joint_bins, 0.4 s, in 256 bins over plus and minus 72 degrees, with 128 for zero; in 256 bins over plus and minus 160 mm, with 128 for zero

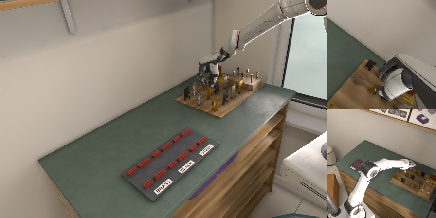R joints 3 26 98 31 22 -54, 758 25 113, 9 2 -100, 97 24 9, 23, tips 21 44 177, 34 88 178, 9 88 178, -14 57 94, -30 56 85. Torso joints 526. Base. Camera -154 782 671, 76 -39 -51, -51 -85 -11

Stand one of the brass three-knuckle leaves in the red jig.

129 131 130 137 124 120 8 128 134 128 128 122 128 128 123 128 128 128 128 128 128 128 128 128 128 128
